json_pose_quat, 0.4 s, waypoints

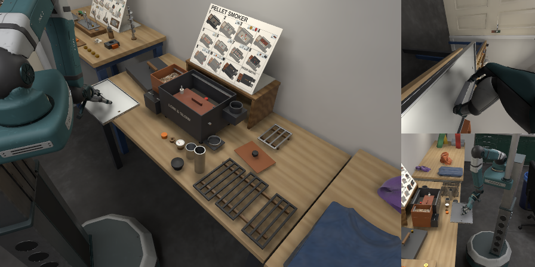R 223 394 939, 66 30 -69, -41 91 0, 43, tips 15 7 125, 16 85 125, 6 45 63. Base. Camera 306 -643 1658, 24 67 -70, 94 -34 1
{"arm": {"position": [0.223, 0.394, 0.939], "rotation": [0.385, -0.194, 0.899, 0.083], "gripper": 0.043, "thumb": [0.015, 0.007, 0.125], "index": [0.016, 0.085, 0.125], "middle": [0.006, 0.045, 0.063]}, "base": [0.000, 0.000, 0.000]}

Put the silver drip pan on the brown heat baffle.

{"arm": {"position": [0.223, 0.394, 1.007], "rotation": [0.386, -0.193, 0.898, 0.082], "gripper": 0.028, "thumb": [0.016, 0.039, 0.120], "index": [0.018, 0.053, 0.119]}}
